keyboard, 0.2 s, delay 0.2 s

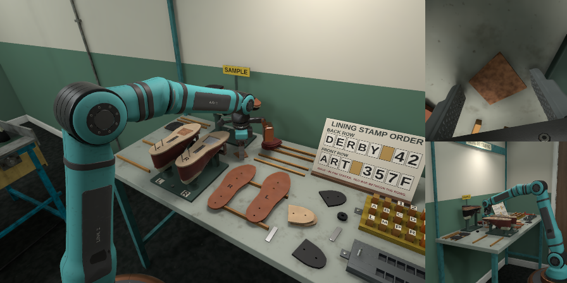R 81 591 868, 0 100 0, 7 0 100, 76. Camera 611, -4 52 85, 100 7 0

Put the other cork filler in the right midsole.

-
